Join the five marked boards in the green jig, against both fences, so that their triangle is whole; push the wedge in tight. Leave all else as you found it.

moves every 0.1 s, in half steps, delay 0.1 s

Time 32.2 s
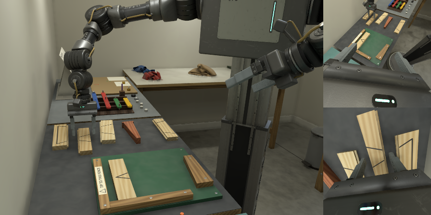C519 R428621505504599487404500470066e435511559 L553544418438558553575522563110e657509393

R500532500
R502522500
R502512500
R500504502
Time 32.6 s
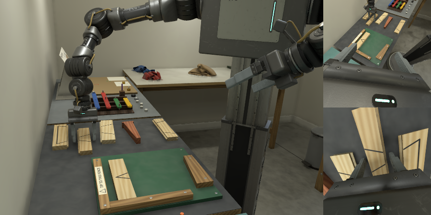C519 R428627505504599487405500470066e436514556 L552544417438558553575522563110e657509393

hold
R500500500
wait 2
R500500498500500500460
R500500498500500500460
R500500498500500500460
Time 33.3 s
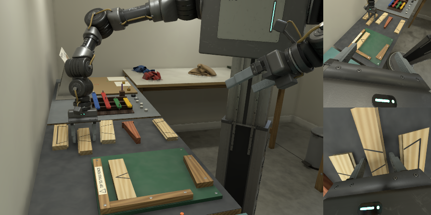C519 R428628505504599487405500470066e436514556 L552544417438558553575522563110e657509393

hold
R500498500500500500460
R500498500500500500490
R500490500500500500490
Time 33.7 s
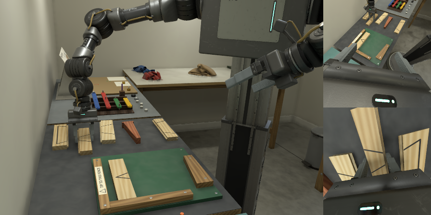C519 R428628504504599487404500470049e436514556 L552544417438558553575522563110e657509393

R502482500500500500490
R502466498
R507456495
R521454480
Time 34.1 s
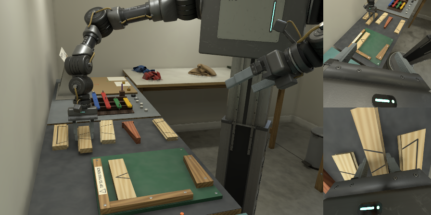C519 R428624504504599487404500470049e435512557 L552544417438558553575522563110e657509393

R537460463
R555470441
R568478427
R574484419
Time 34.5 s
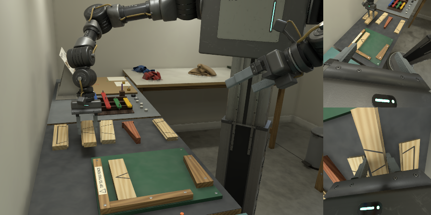C519 R435616498504599487404500470049e435510556 L552544418438558553575522563110e657509393

R578486417
R578490417
R578492419e509518414
R578496419e513514409
